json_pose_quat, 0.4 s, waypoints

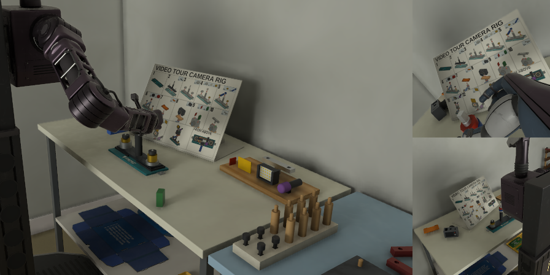R 335 -166 166, 1 94 -34, 100 -1 -1, 30, tips 12 10 105, 13 69 106, 5 36 62, -8 34 55, -18 32 50. Base. Camera -425 -1440 636, 59 73 -34, 78 -62 3
{"arm": {"position": [0.335, -0.166, 0.166], "rotation": [0.406, -0.584, -0.574, -0.405], "gripper": 0.030, "thumb": [0.012, 0.010, 0.105], "index": [0.013, 0.069, 0.106], "middle": [0.005, 0.036, 0.062], "ring": [-0.008, 0.034, 0.055], "little": [-0.018, 0.032, 0.050]}, "base": [0.000, 0.000, 0.000]}

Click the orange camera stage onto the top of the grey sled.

{"arm": {"position": [0.336, -0.167, 0.166], "rotation": [0.406, -0.584, -0.574, -0.406], "gripper": 0.031, "thumb": [0.012, 0.009, 0.105], "ring": [-0.009, 0.034, 0.055]}}
